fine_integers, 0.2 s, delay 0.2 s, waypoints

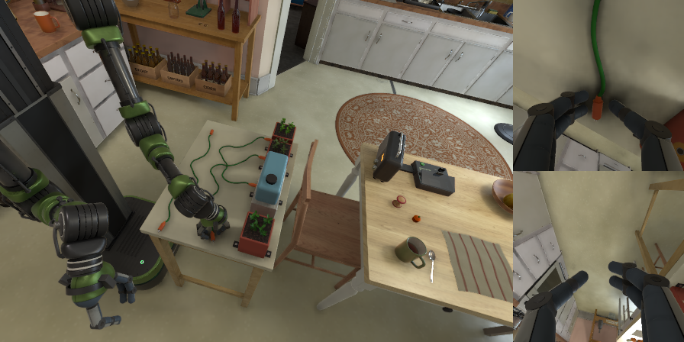R 461 -409 192, 36 -17 -92, -12 96 -23, 29, tips 0 -23 146, 12 22 147, -12 22 147. L 565 -95 18, -4 -6 -100, 87 48 -7, 28, tips 0 23 145, 12 -22 147, -12 -22 147. Base. Camera 723 -452 877, -7 63 -77, 96 25 12
46110,-40933,19175,-2331,27664,-2950,2868,0,-2349,14567,1151,2230,14652,-1152,2229,14658,56543,-9534,1842,-15953,-27009,1168,2811,0,2298,14537,1152,-2211,14657,-1152,-2234,14673,0,0,0

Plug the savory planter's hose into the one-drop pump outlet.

46203,-40884,19147,-2314,27712,-2891,2868,0,-2396,14562,1151,2202,14644,-1152,2275,14655,56516,-9572,1667,-16132,-26952,1113,0,0,324,13821,1151,-673,14143,-1152,-596,14158,9,8,-2
